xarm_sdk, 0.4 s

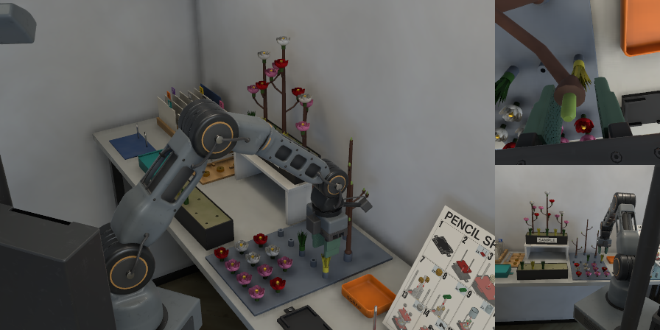R 434 -312 901, 0 1 -100, -60 -80 -1, 36. Camera -777 -683 1816, 79 37 -48, 41 -91 -3
arm.set_servo_cartesian([433.7, -312.2, 900.8, -179.7, 0.1, -36.7])
arm.set_gripper_position(327)

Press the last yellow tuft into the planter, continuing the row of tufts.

arm.set_servo_cartesian([433.6, -313.9, 894.3, -179.9, -0.1, -36.7])
